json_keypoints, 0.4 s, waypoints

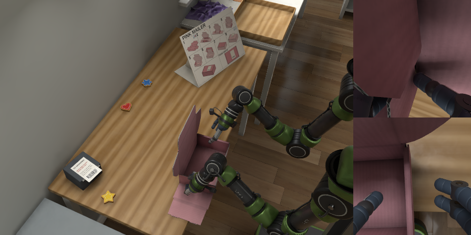R 564 -126 884, 39 4 -92, 10 -100 0, 64, tips 0 -46 147, 12 36 146, -12 35 146. L 581 119 802, 44 -30 -85, 9 95 -29, 3, tips 0 10 144, 12 -10 147, -12 -9 145. Base. Camera 291 892 2156, 27 -61 -75, -91 -41 0
{"right": {"points": [517.4, -130.1, 995.0, 559.6, -83.7, 884.5, 567.8, -167.5, 884.5], "thumb": [0.0, -45.9, 146.6], "index": [11.5, 35.7, 146.4], "middle": [-11.5, 35.1, 146.1]}, "left": {"points": [527.9, 154.2, 903.8, 581.7, 129.4, 798.8, 579.6, 107.7, 805.3], "thumb": [0.0, 9.9, 143.6], "index": [11.5, -10.5, 146.9], "middle": [-11.5, -9.5, 145.5]}, "base": [0.0, 0.0, 0.000]}

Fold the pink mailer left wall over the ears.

{"right": {"points": [504.5, -44.0, 976.2, 549.5, 3.1, 868.5, 569.8, -69.9, 871.7], "thumb": [0.0, -37.2, 145.1], "index": [11.5, 36.3, 146.4], "middle": [-11.5, 35.7, 146.1]}, "left": {"points": [522.6, 155.6, 913.8, 578.5, 149.3, 803.9, 574.3, 94.0, 820.1], "thumb": [0.0, 28.1, 144.8], "index": [11.5, -27.6, 146.4], "middle": [-11.5, -26.2, 146.2]}}
